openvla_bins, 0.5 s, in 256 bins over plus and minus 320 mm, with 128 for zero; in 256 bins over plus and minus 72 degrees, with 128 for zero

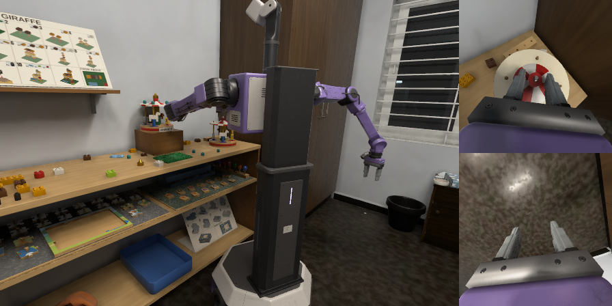R 855 144 1435, -2 97 25, -47 -23 85, 60. L -42 -233 1562, -6 51 86, 100 1 6, 40. Base. Camera 1120, 3 -97 -24

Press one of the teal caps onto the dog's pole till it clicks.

128 128 128 128 128 128 163 116 121 96 98 119 122 109 128 128 128
